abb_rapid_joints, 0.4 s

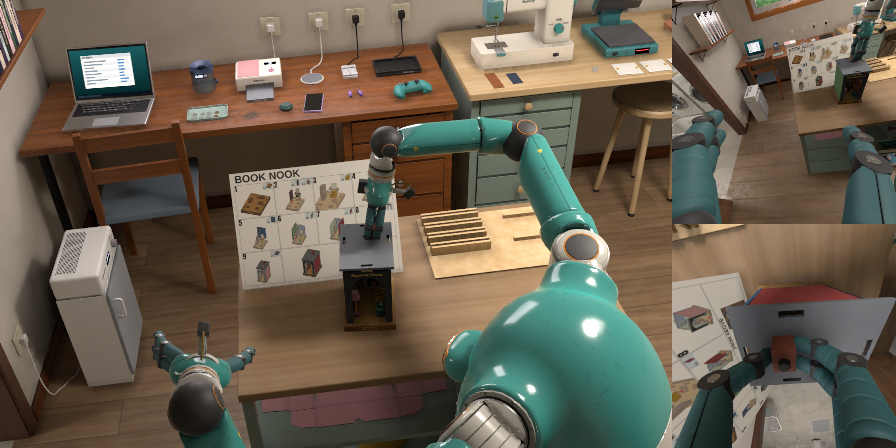R joints 108 75 -82 92 -73 82 99, 529 -260 1078, 15 12 -98, -54 84 2, 18, tips 0 -18 145, 12 17 146, -12 17 146. L joints 38 78 27 99 -68 81 -124, 464 360 1271, 62 -66 -43, -78 -56 -26, 126, tips 0 75 145, 12 -74 147, -12 -74 147. Torso joints 471. Base. Camera -247 941 2152, 47 -65 -59, -83 -55 -7
T_ROB_R: MoveAbsJ [107.9,74.5,-82.4,92.2,-72.9,81.7,98.6], vmax, fine, tool0;
T_ROB_R: g_MoveTo 18.1;
T_ROB_R: Set_thumb [0.0,-18.0,144.8];
T_ROB_R: Set_index [11.5,17.2,146.3];
T_ROB_R: Set_middle [-11.5,17.2,146.1];
T_ROB_L: MoveAbsJ [37.6,77.8,26.8,99.3,-68.3,81.3,-123.9], vmax, fine, tool0;
T_ROB_L: g_MoveTo 126.1;
T_ROB_L: Set_thumb [0.0,75.1,145.4];
T_ROB_L: Set_index [11.5,-74.1,146.5];
T_ROB_L: Set_middle [-11.5,-74.1,146.5];
Set_torso [470.8];
Set_base [0.0,0.0,0.0];

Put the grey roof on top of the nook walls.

T_ROB_R: MoveAbsJ [107.1,74.5,-82.5,92.8,-73.4,80.8,98.9], vmax, fine, tool0;
T_ROB_R: g_MoveTo 3.5;
T_ROB_R: Set_thumb [0.0,2.1,136.2];
T_ROB_R: Set_index [11.5,1.2,140.2];
T_ROB_R: Set_middle [-11.5,2.3,140.5];
